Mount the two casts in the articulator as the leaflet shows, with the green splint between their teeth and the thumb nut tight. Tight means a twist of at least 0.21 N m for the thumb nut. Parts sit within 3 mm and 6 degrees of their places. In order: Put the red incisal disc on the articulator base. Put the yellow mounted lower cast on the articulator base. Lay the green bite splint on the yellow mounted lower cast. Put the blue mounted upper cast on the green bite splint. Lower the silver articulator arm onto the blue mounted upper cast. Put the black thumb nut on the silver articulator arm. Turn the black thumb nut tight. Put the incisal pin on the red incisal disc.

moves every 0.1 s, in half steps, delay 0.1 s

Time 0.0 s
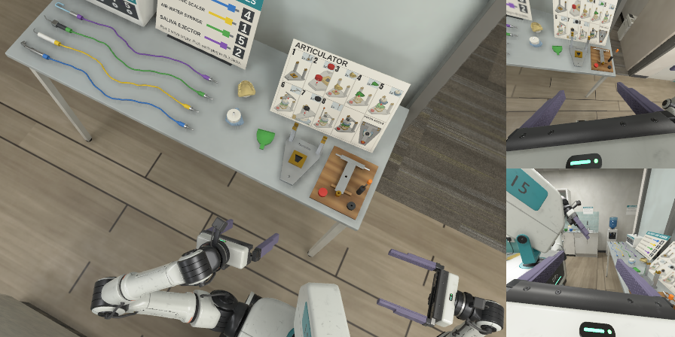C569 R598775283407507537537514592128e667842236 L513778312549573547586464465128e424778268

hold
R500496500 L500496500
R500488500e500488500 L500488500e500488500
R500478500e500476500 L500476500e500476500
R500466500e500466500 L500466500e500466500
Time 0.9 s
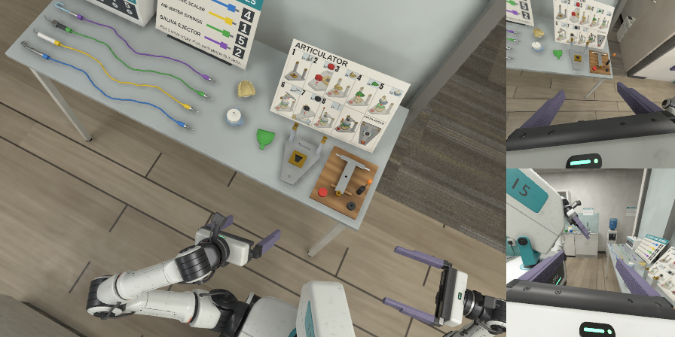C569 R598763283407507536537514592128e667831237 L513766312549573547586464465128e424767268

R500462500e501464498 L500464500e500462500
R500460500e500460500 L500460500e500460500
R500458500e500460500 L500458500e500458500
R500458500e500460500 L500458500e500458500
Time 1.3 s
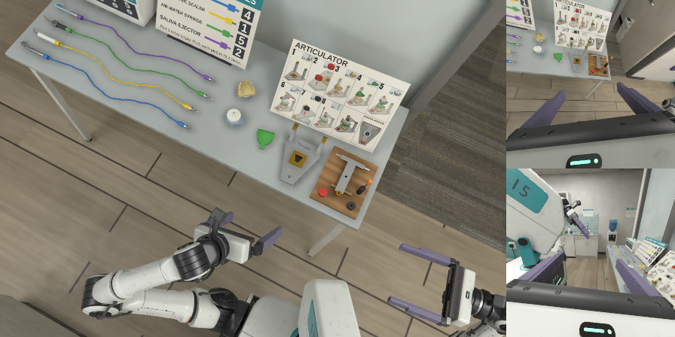C569 R598754283407507536537514592128e667822237 L513757312549573547586464465128e424758268

R500462500e501462498 L500462500e498462501
R500464500e501462498 L500464500e498462501
R500458500e500460500 L500458500e500458500
R500458500e500458500 L500458500e500458500
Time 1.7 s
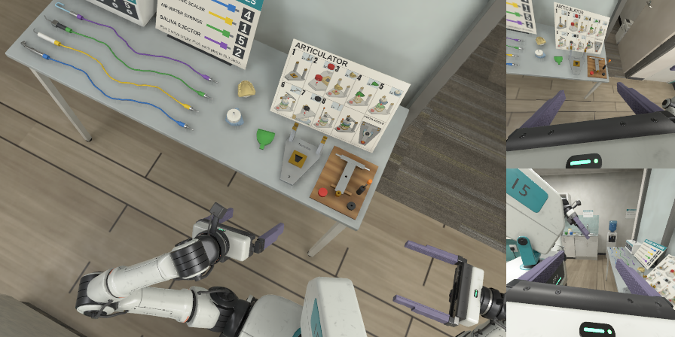C569 R598745283407507537537514592128e667813237 L513749312549573547586464465128e424750268

R500460500e500460500 L500460500e500460500
R500460500e500460500 L500460500e500460500
R500458500e500460500 L500458500e500458500
R500462500e500462500 L500460500e499460502
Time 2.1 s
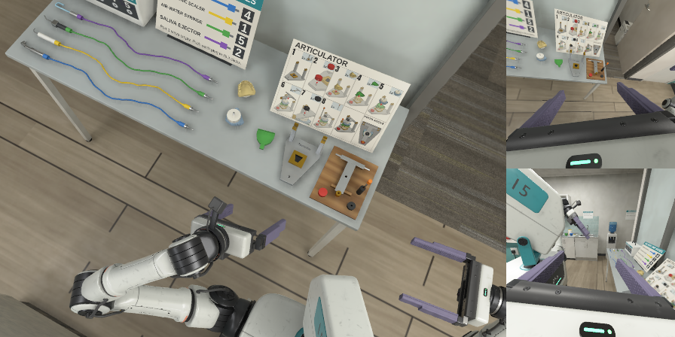C569 R598736283407507537537514592128e667804237 L513739312549573547586464465128e424740268

R500470500e499468498 L500470500e497466503
R500480500e497478495 L500480500e495476503
R500490500
hold
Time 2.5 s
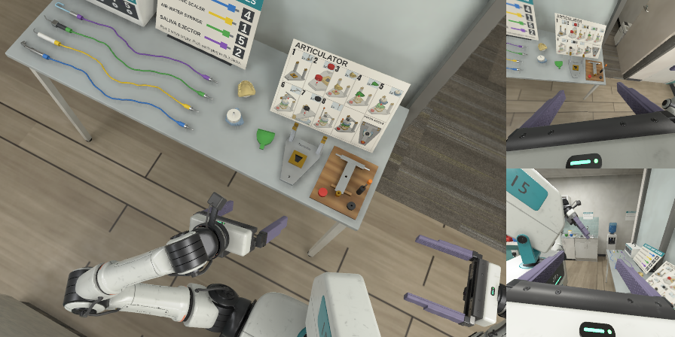C569 R598730283407507537537514592128e667797236 L513733312550573547586464465128e424733268

hold
hold
hold
L498508506502502501500
L498520516505502504500
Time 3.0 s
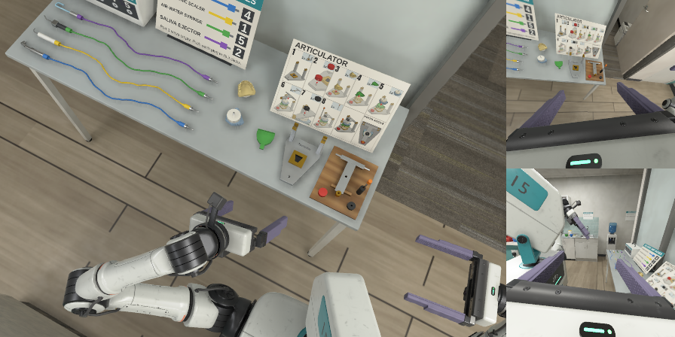C569 R598730283407507537537514592128e667797236 L513734312550573547586464465128e424733268

L491540533509504507500
L485558546511506507500
L483572555514508508500
L483578562516508511500
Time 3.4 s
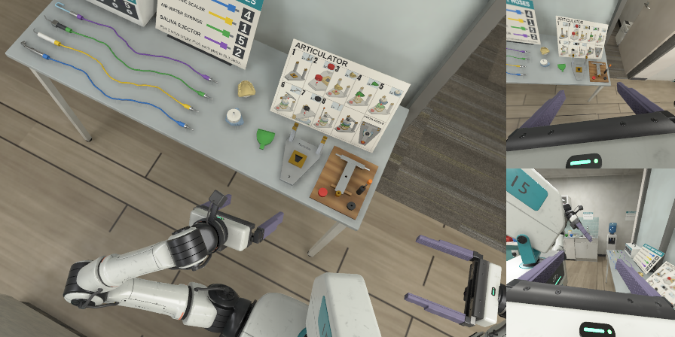C569 R598730283407507537537514592128e667797236 L511742319548572549586469460128e421740274

L485570554516508511500
L488560544512506510500
L489554540512506510500
L494562550514506510500e559622618
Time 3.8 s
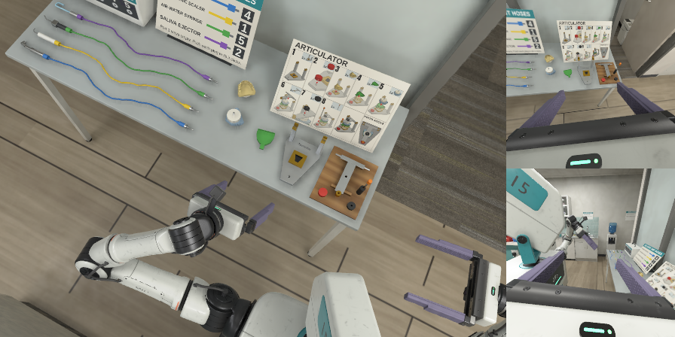C569 R598730283407507537537514592128e667797236 L508757331547570554585480452128e420760291

L501574565516504511500e566628593
L512574576514502510500e545596539
L528560580514500510500e522554510
L543544570512498510500e500502500
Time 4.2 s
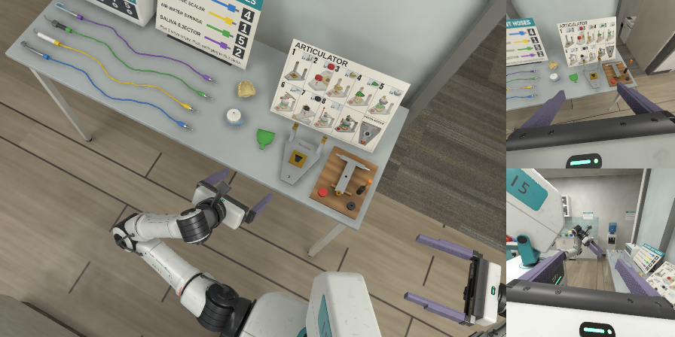C569 R598730283407507537537514592128e667797236 L509772344545567559584491446128e432786311

L554534552509496507500e503476511
L560528539505494504500e527486537
L571526528504494501500e567508564
L583524521502492501500e589508574
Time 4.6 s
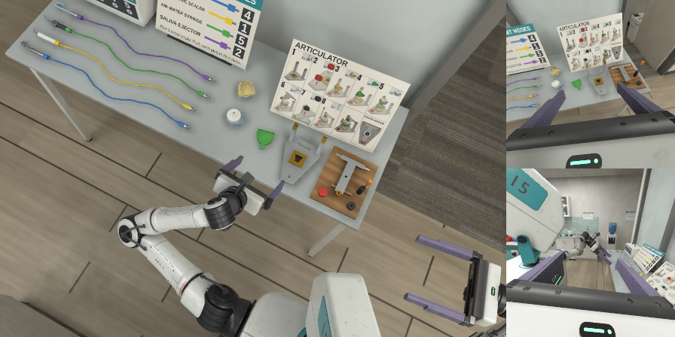C569 R598730283407507537537514592128e667797236 L521781356540565565585499448128e436785315

L594516522500490500500e596490572
L599508525500490500500e595472563
L600504528500490500500e593458553
L600504530501488498500e590452541
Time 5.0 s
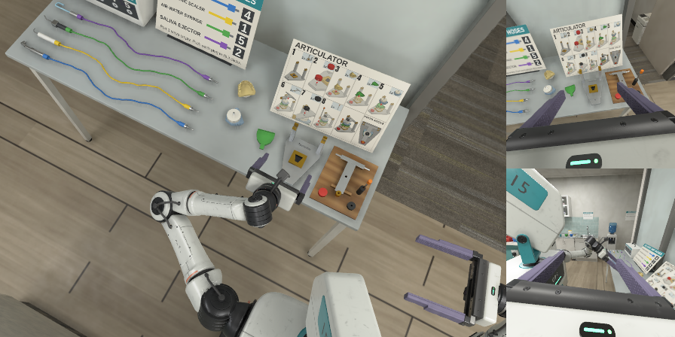C569 R598730283407507537537514592128e667797236 L541784361535565568589500454128e457783331

L592504527501490498500e579456530
L580504526501492498500e571466520
L557502520501494498500e549474511
L536502512501496498500e528480506
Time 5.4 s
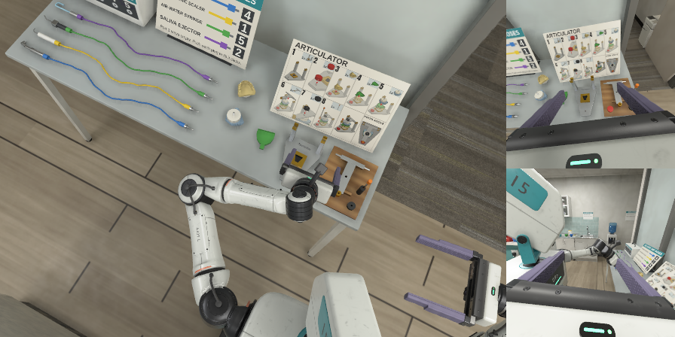C569 R598730283407507537537514592128e667797236 L561785367529564571592501461128e476774339

L517502507e508490502
L503502503
hold
hold
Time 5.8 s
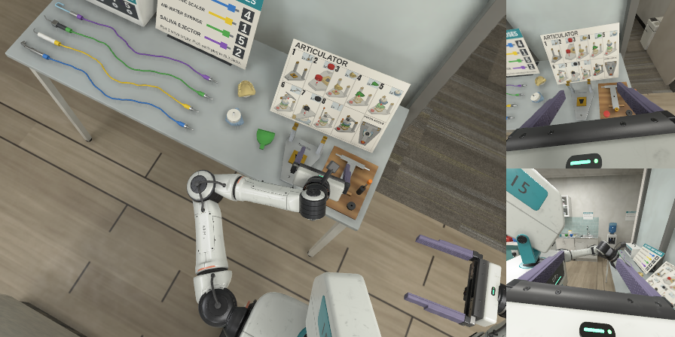C569 R598730283407507537537514592128e667797236 L566786369528564571593501463128e480771339

L500500500
B501500503
B502500509
B504500518
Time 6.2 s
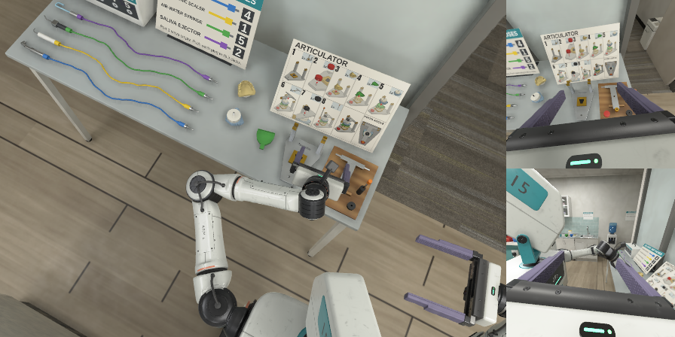C569 R598730283407507536537514592128e667797237 L566785369528564571593500463128e480771339

B506500526
L498500501 B508500533
R499500502 B510500540
B512501547
